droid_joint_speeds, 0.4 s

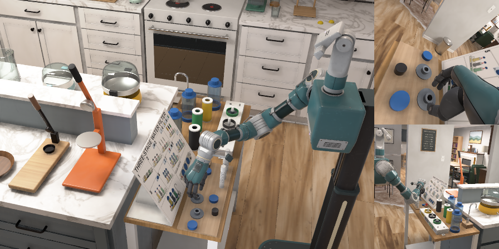R joints 38 5 -49 86 40 -71 -13, 521 157 915, 1 0 -100, 45 89 1, 37, tips 14 21 124, 24 72 125, 7 73 125, -10 40 66, -21 40 59. Torso joints 789. Base. Camera 415 1377 2185, 10 -79 -60, -99 -14 2

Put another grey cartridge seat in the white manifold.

[0.00, 0.00, 0.00, -0.01, 0.00, 0.01, 0.00, 0.62, 0.000, 0.000, 0.000, 0.000, 0.000, 0.000, 0.000, 0.000, 0.000, 0.000, 0.000, 0.000, 0.000, 0.000, 0.000, 0.000, 0.000, 0.000, 0.000]
